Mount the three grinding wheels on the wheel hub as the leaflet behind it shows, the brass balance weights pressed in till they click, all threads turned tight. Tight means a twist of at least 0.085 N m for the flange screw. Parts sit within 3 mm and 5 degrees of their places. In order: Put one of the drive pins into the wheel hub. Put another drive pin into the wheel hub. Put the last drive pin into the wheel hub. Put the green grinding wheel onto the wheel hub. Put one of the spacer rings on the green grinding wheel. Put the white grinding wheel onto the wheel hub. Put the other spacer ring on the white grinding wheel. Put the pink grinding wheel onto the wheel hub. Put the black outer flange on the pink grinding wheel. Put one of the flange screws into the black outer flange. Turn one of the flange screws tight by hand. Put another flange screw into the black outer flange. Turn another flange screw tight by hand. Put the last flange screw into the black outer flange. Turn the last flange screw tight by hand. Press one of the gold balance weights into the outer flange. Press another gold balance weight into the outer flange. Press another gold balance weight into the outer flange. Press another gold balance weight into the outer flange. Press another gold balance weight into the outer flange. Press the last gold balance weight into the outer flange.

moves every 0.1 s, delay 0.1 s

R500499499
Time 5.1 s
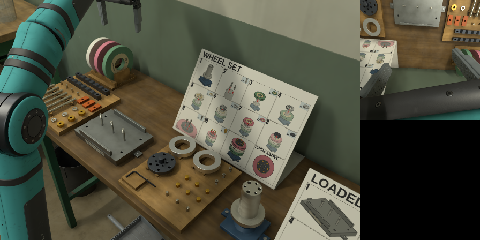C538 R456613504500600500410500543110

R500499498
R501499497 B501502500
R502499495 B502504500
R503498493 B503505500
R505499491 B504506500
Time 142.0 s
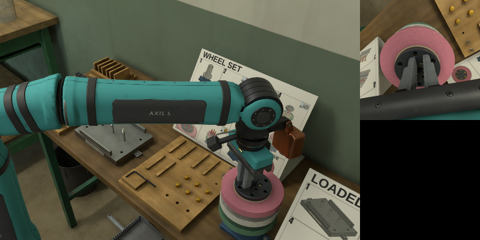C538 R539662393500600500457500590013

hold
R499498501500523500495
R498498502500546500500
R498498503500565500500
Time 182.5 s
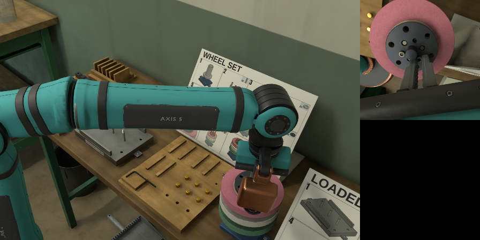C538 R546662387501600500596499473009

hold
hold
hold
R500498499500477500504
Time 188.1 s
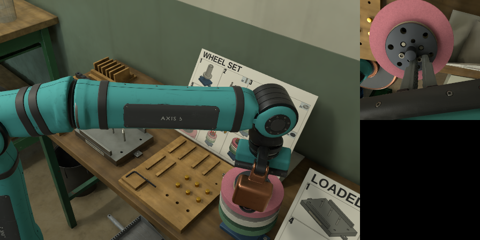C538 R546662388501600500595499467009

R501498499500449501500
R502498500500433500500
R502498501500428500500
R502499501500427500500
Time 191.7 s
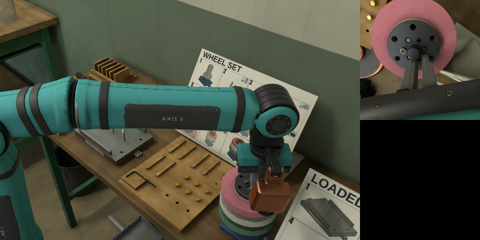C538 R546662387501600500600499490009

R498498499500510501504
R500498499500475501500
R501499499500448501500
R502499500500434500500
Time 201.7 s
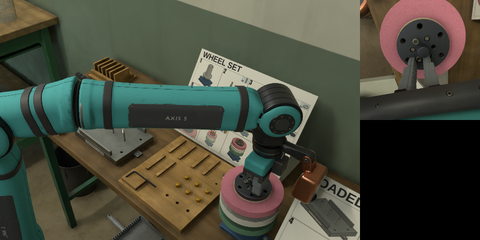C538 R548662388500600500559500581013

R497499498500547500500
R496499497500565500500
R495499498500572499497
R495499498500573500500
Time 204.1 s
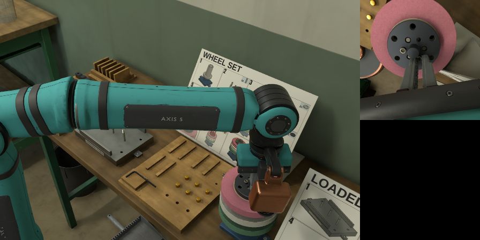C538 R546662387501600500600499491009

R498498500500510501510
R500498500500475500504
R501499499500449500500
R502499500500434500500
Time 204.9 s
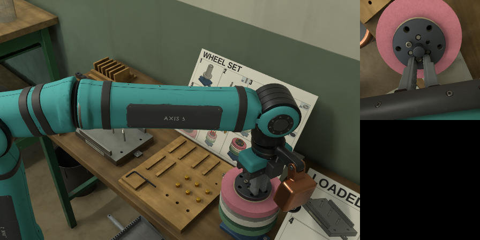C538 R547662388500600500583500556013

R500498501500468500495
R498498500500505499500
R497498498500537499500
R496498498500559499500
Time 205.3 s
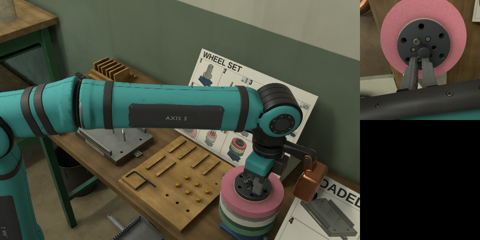C538 R547662388500600500563500578009

R495498498501569500497
R495498498501572500500
R495498499501573500500
R495498500500567500500
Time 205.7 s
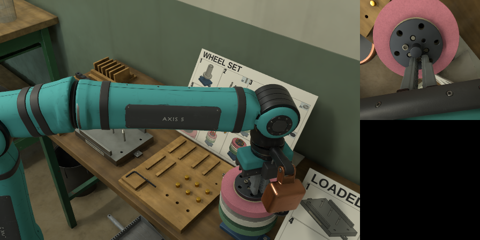C538 R547662387501600500599499515009

R496498500500547501500
R497498500500518501504
R499497500500481501500
R501498499500453500500
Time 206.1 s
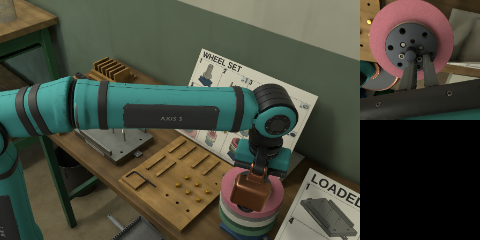C538 R546662388500600500595500468013

R502498500500435500500
R503498500500428500500
R502497501500426500500
R502498501500433500500
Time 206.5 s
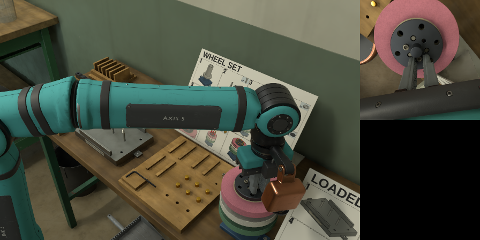C538 R547662388500600500594500535013

R500498501500453499500
hold
hold
hold
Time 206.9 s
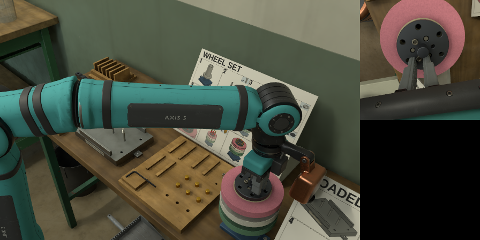C538 R547662388500600500565500576013

hold
R498498499500521500487
R497498498500542500500
R496498498500559500500
R496498498500565500500
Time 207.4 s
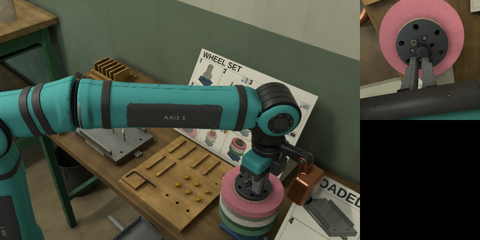C538 R547662388500600500576500565008

R496498499500566500500
R495498499500564500500
R496498499501546500500
R497498500501523500510
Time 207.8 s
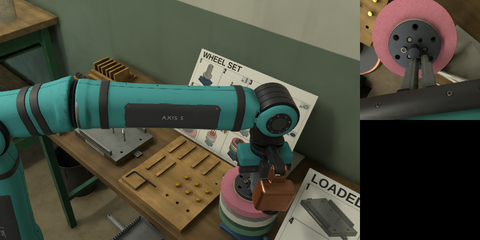C538 R546662388501600500600499498008

R499498499500489501505
R500498499500462501500
R502499500500443500500
R502499500500435500500
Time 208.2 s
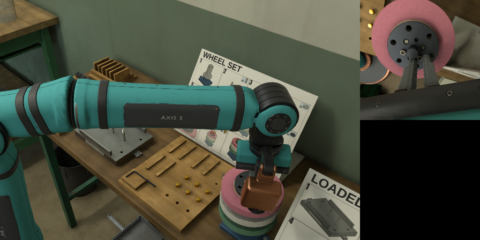C538 R546661388500600500599500485013

R501499501500433500500
R501499501500436500500
R501499501500454500500
R500498500500477499487
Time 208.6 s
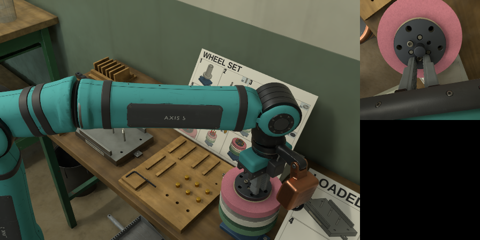C538 R547662388500600500580500560013

R498498499500511499500
R497498498500538499500
R496498498500557499500
R495498499500565500500
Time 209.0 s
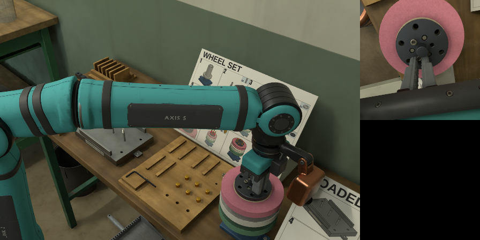C538 R547662388500600500576500564008

R495498499500567500500
R495498500501564500500
R496498500501546500500
R497498500501523500510
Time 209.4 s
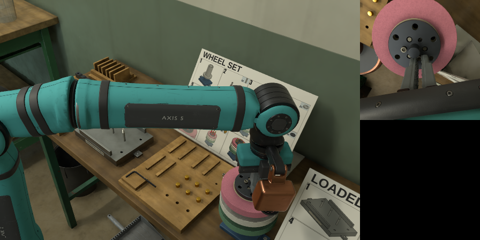C538 R546662387501600499600499498008

R499498500500489501505
R500498500500462501500
R502499500500443501500
R502499500500435500500
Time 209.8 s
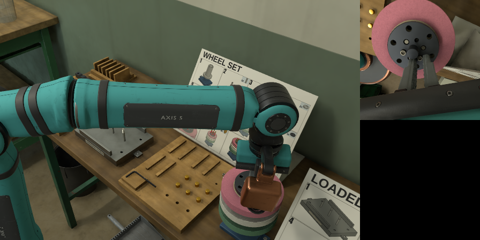C538 R546661388500600500600500492013

R502499500500433500500
R501498501500436499500
R500498501500454499500
R499498500500477499487
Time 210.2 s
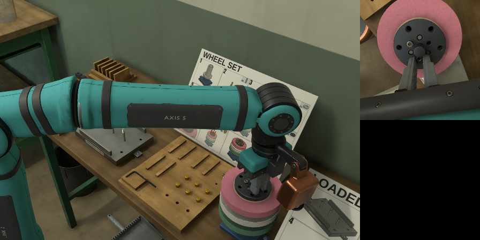C538 R547662388500600500580500560013

R498498499500511500500
R497499498500538500500
R497499498500557500500
R496499498500565500500
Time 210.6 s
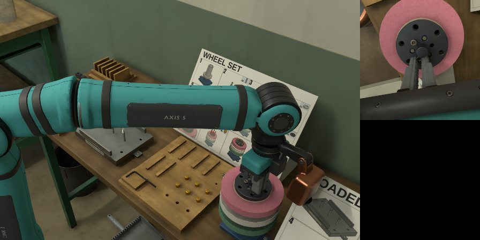C538 R547662388500600500577500564008

R496499499500567500500
R496499499500564500500
R496499499500546500500
R497499499500525500510
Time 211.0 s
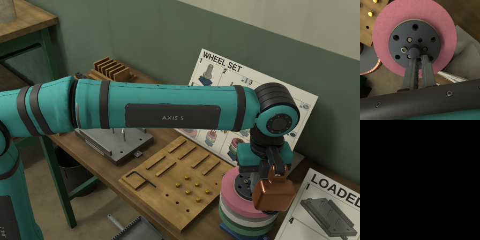C538 R546662388500600500600500498008

R498499499500503500505
R499498500500494500500
hold
hold
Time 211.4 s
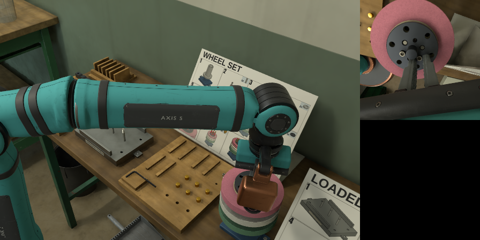C538 R546662388500600500598499480013

hold
R499499499
hold
hold
R499499499500490500500
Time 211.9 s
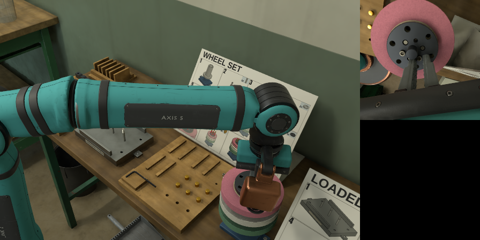C538 R546662388500600500599500483013

R500499499500471500500
R501499499500453500500
R501499500500443500500
R501498500500439500500
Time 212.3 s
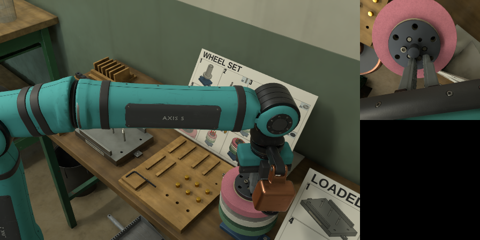C538 R547662387500600500599500515013

R501498501500438500500
R501498501500448500487
R500499501500466500500
hold
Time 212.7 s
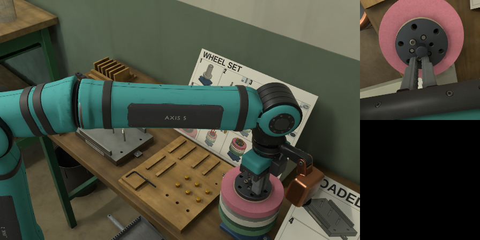C538 R547662388500600500571500571008

hold
R498499499501510499500
R498499498501531499500
R497499498500550500500
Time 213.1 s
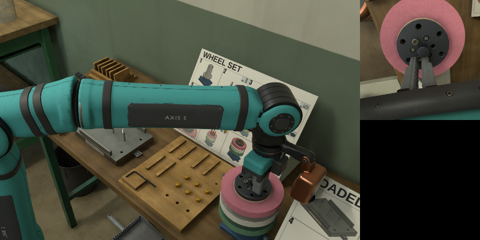C538 R547662388500600500568500573008

R496499498500562500500
R495499498500566501500
R495498499500567500500
R496498499500556501500
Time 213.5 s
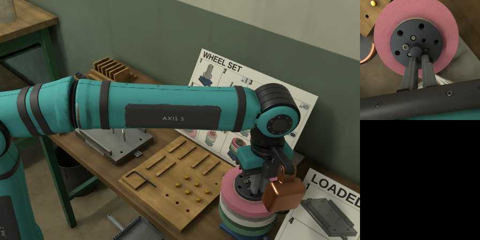C538 R547662387501600500599499517009

R497498500500537501500
hold
hold
hold
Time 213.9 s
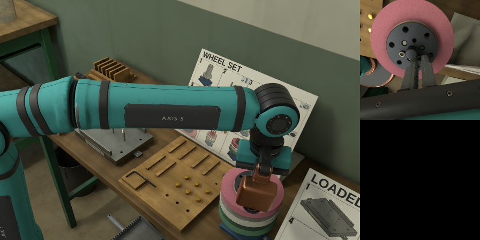C538 R546662387500600500597500476008

hold
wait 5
R499499499500500499510
R499499499500500499505
R499499499500498500500
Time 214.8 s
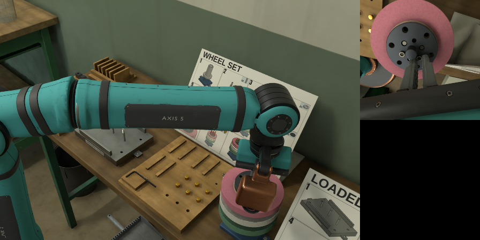C538 R546662388500600500597500475018

R499498499500481500500
R500498500500461500500
R501498500500444500500
R502499500500436500500
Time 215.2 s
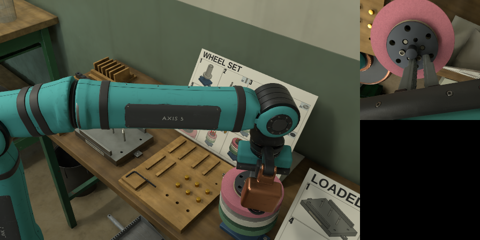C538 R546662387500600500600500491013

R502499501500434500500
R501499501500435499500
R500498501500451499500
hold
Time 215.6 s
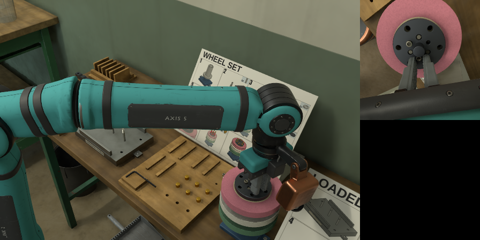C538 R547662388500600500581500558013

hold
hold
hold
hold
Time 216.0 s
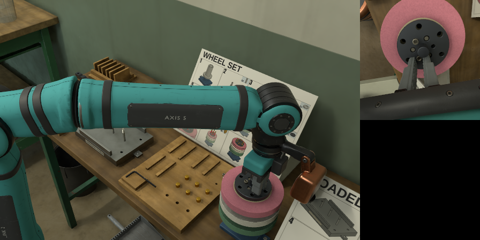C538 R547662388500600500565500576013

R499499500500500500487
hold
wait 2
R498499499500509500500
R498499498500529500500
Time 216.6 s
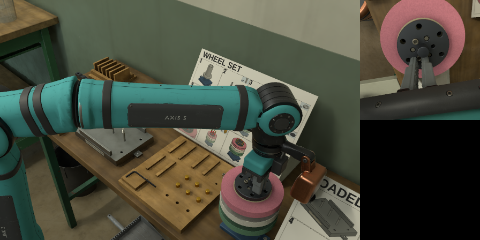C538 R547662388500600500565500576008

R497499498501548500500
R496499498500561500500
R499499500500489500500
hold
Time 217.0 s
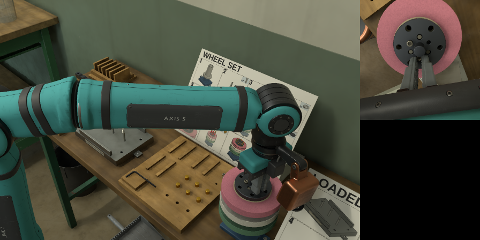C538 R547662388500600501590500545009

hold
hold
hold
R499498499500499499510
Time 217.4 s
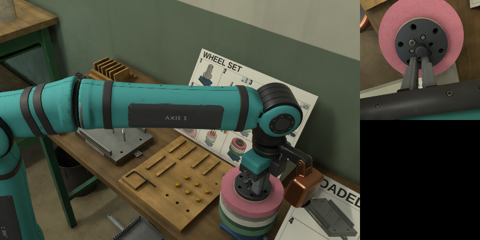C538 R547662388500600500575500566008

R499498499500500500506
hold
hold
hold
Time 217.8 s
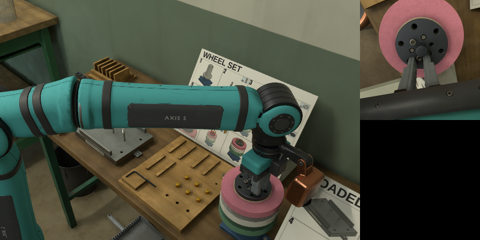C538 R547662388500600500574500567014

hold
R498496500
R498490500
R498481501500499499500
R497469504500497499500
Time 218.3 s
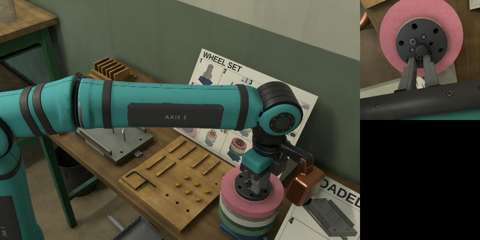C538 R547660388500600500575500567014

R495462511500494500500
R490464527500489500500
R485474544500484500506
R481489560500479500500
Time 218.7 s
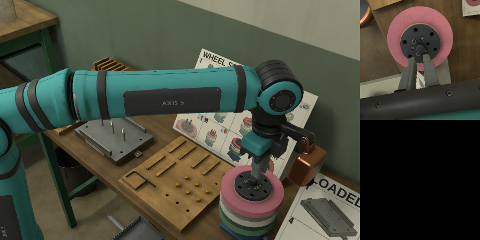C538 R546650392500600500569500572014

R478504567500475500500
R478519569500474500500
R479533566500474500500
R481546558501476500500
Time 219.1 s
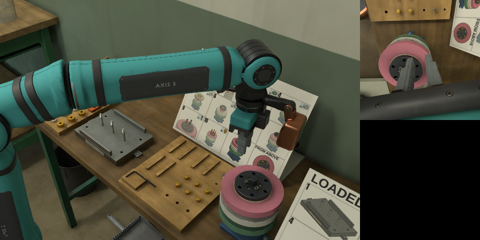C538 R540651413500600499548501588020

R484557548501480500500
R488566537501487500500
R491572527501493500500
R494574518
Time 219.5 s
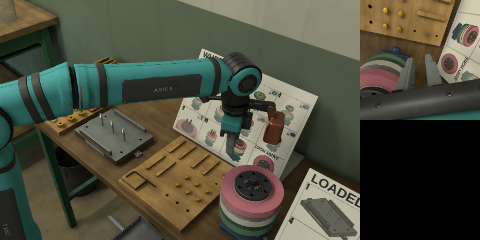C538 R535669429500600499529501596020

R495569510
R497556505
R498539502
R499521500
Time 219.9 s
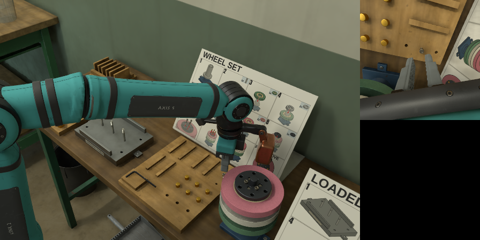C538 R534691433500600500527500596020

hold
R498502499
hold
hold
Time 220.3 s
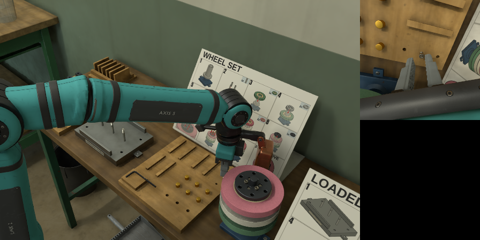C538 R534695433500600500527500596020

R502502501
R504505501
R504509501
R502511501
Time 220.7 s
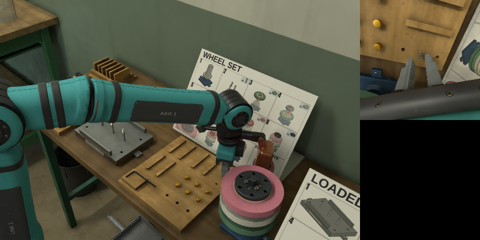C538 R535696433500600500527500596020

R500509500
hold
hold
hold
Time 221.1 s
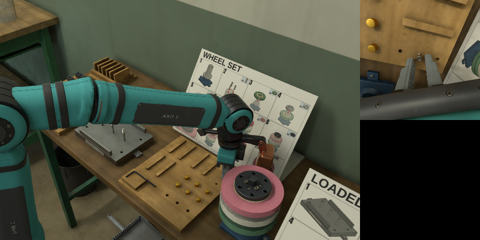C538 R535699433500600500527500596020

hold
R499498500500500499480
hold
hold
hold
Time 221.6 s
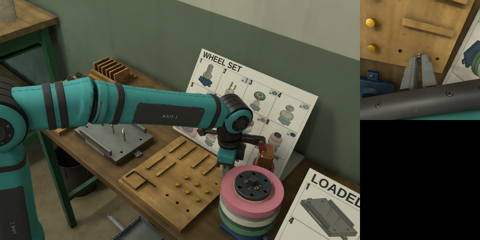C538 R535699433501600500527500596008

R499496499
R499491499
R499483499500498500500
R499475499500494500500
R499465498500486500500
